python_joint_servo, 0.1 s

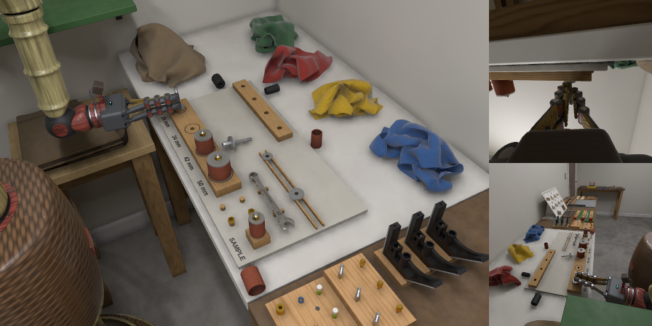R joints -57 37 48 102 -110 93 6, 497 241 68, 98 -22 0, 22 98 0, 6. Torso joints 244. Base. Camera 310 -681 705, 27 67 -69, 90 -43 -7
arm.servo_j([-0.993, 0.638, 0.840, 1.775, -1.926, 1.617, 0.112])
arm.gripper.move(0.006)
torso.move(0.244)
base.move(0.000, 0.000, 0.000)

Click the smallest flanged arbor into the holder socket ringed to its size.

arm.servo_j([-0.995, 0.653, 0.843, 1.762, -1.925, 1.609, 0.117])
arm.gripper.move(0.000)
